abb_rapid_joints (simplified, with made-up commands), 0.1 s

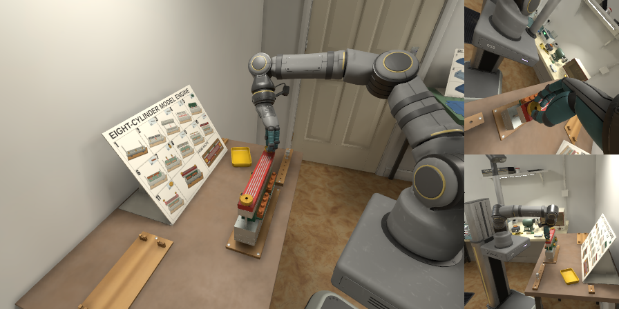R joints -135 -55 -106 76 -19 99 -113, 448 29 180, 1 0 -100, -74 67 -1, 15, tips 12 28 103, 21 56 106, 5 56 104. Torso joints 535. Base. Camera 151 532 521, 55 -63 -54, -76 -65 -1
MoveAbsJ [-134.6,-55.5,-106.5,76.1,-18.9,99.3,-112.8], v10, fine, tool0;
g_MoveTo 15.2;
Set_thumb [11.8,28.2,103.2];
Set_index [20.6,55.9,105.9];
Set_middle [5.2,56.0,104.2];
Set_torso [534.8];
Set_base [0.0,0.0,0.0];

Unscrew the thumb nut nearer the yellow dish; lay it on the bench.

MoveAbsJ [-140.3,-57.6,-106.7,70.5,-23.3,108.0,-121.7], v300, fine, tool0;
g_MoveTo 0.0;
Set_thumb [13.7,32.7,102.2];
Set_index [19.6,48.4,103.9];
Set_middle [5.3,53.5,103.4];
Set_torso [533.9];
Set_base [-0.2,-0.1,0.0];
